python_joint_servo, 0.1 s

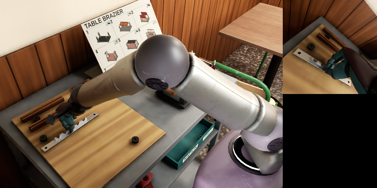R joints -53 51 -33 90 22 12 16, 603 266 35, 0 0 -100, 100 3 0, 0, tips 15 39 125, 21 54 125, 4 55 125, -10 40 66, -22 39 59. Torso joints 680. Base. Camera -28 526 738, 54 -53 -65, -71 -71 0
arm.servo_j([-0.919, 0.898, -0.577, 1.575, 0.380, 0.209, 0.276])
arm.gripper.move(0.000)
arm.move_thumb(0.015, 0.039, 0.125)
arm.move_index(0.021, 0.054, 0.125)
arm.move_middle(0.004, 0.055, 0.125)
arm.move_ring(-0.010, 0.040, 0.066)
arm.move_little(-0.022, 0.039, 0.059)
torso.move(0.680)
base.move(0.000, 0.000, 0.000)

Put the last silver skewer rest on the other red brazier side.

arm.servo_j([-0.946, 0.837, -0.618, 1.575, 0.361, 0.276, 0.278])
arm.move_thumb(0.016, 0.055, 0.119)
arm.move_index(0.020, 0.041, 0.119)
arm.move_middle(0.005, 0.050, 0.123)
